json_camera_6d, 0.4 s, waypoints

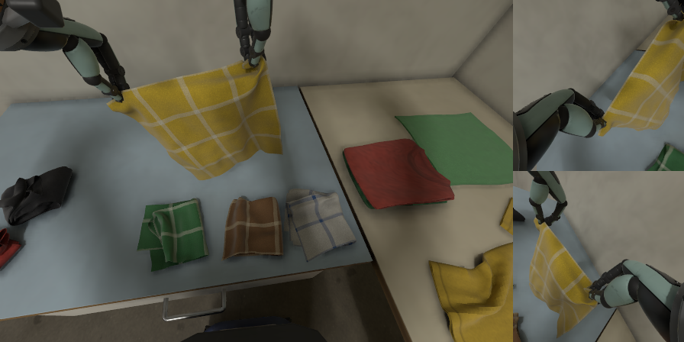R -2 -148 277, -3 58 82, -48 -72 50, 0, tips 14 40 103, 19 45 106, 2 38 102. L -196 -105 297, 9 61 79, 1 79 -61, 0, tips 12 -42 101, 18 -45 105, 5 -45 105. Base. Head -5 38. Camera 567, 3 -58 -82
{"right": {"position": [-0.002, -0.148, 0.277], "rotation": [-0.875, 0.381, -0.298, -0.483, -0.722, 0.495], "gripper": 0.000, "thumb": [0.014, 0.040, 0.103], "index": [0.019, 0.045, 0.106], "middle": [0.002, 0.038, 0.102]}, "left": {"position": [-0.196, -0.105, 0.297], "rotation": [0.996, -0.065, -0.064, 0.012, 0.789, -0.614], "gripper": 0.000, "thumb": [0.012, -0.042, 0.101], "index": [0.018, -0.045, 0.105], "middle": [0.005, -0.045, 0.105]}, "base": [0.000, 0.000, 0.000], "head": [-0.087, 0.664]}

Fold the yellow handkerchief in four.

{"right": {"position": [0.004, -0.132, 0.306], "rotation": [-0.968, 0.191, -0.160, -0.249, -0.793, 0.556], "gripper": 0.000, "thumb": [0.017, 0.066, 0.087], "index": [0.016, 0.022, 0.093], "middle": [0.004, 0.033, 0.099]}, "left": {"position": [-0.197, -0.107, 0.295], "rotation": [0.994, -0.069, 0.085, 0.106, 0.804, -0.585], "gripper": 0.000, "thumb": [0.017, -0.065, 0.088], "index": [0.016, -0.024, 0.094], "middle": [0.004, -0.036, 0.099]}, "base": [0.000, 0.000, -0.001], "head": [-0.088, 0.664]}
